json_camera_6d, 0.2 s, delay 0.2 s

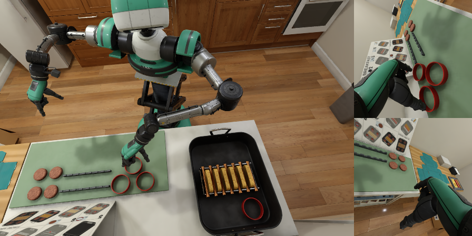R -592 -58 801, 3 51 86, -47 76 -44, 65, tips 15 -7 125, 15 101 125, 6 44 74, -10 40 66, -21 39 60. L -183 193 740, 10 83 55, 98 -17 9, 63, tips 15 7 124, 15 -99 126, 6 -43 74, -10 -40 66, -21 -39 60. Base. Camera 846, -2 -51 -86
{"right": {"position": [-0.592, -0.058, 0.801], "rotation": [0.882, 0.391, -0.262, -0.470, 0.765, -0.441], "gripper": 0.065, "thumb": [0.015, -0.007, 0.125], "index": [0.015, 0.101, 0.125], "middle": [0.006, 0.044, 0.074], "ring": [-0.010, 0.040, 0.066], "little": [-0.021, 0.039, 0.060]}, "left": {"position": [-0.183, 0.193, 0.740], "rotation": [-0.172, -0.529, 0.831, 0.980, -0.175, 0.091], "gripper": 0.063, "thumb": [0.015, 0.007, 0.124], "index": [0.015, -0.099, 0.126], "middle": [0.006, -0.043, 0.074], "ring": [-0.010, -0.040, 0.066], "little": [-0.021, -0.039, 0.060]}, "base": [0.000, 0.000, 0.000]}

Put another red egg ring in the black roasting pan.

{"right": {"position": [-0.592, -0.058, 0.801], "rotation": [0.882, 0.391, -0.262, -0.470, 0.765, -0.440], "gripper": 0.065, "thumb": [0.015, -0.007, 0.125], "index": [0.015, 0.101, 0.125], "middle": [0.006, 0.043, 0.074], "ring": [-0.010, 0.040, 0.065], "little": [-0.021, 0.039, 0.060]}, "left": {"position": [-0.214, 0.209, 0.789], "rotation": [-0.098, -0.544, 0.834, 0.994, -0.096, 0.054], "gripper": 0.063, "thumb": [0.015, 0.007, 0.125], "index": [0.015, -0.100, 0.125], "middle": [0.006, -0.044, 0.073], "ring": [-0.010, -0.040, 0.066], "little": [-0.021, -0.039, 0.060]}, "base": [0.000, 0.000, 0.000]}
